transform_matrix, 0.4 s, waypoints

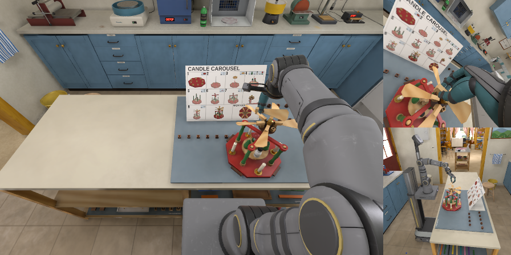R 418 -84 321, -10 0 -99, 92 -39 -9, 7, tips 13 30 105, 19 50 105, 6 50 105. Base. Head 0 52. Camera 15 159 721, 62 0 -78, 0 -100 0
matrix: 0.389 0.916 -0.102 0.418 0.921 -0.391 0.001 -0.084 -0.039 -0.094 -0.995 0.321; gripper: 0.007; thumb: 0.013 0.030 0.105; index: 0.019 0.050 0.105; middle: 0.006 0.050 0.105
base: 0.000 0.000 0.000
head: 0.002 0.901

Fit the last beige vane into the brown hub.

matrix: 0.743 0.667 -0.054 0.393 0.668 -0.744 -0.005 -0.143 -0.044 -0.032 -0.999 0.315; gripper: 0.000; thumb: 0.014 0.044 0.099; index: 0.018 0.042 0.103; middle: 0.005 0.043 0.102
head: 0.000 0.900
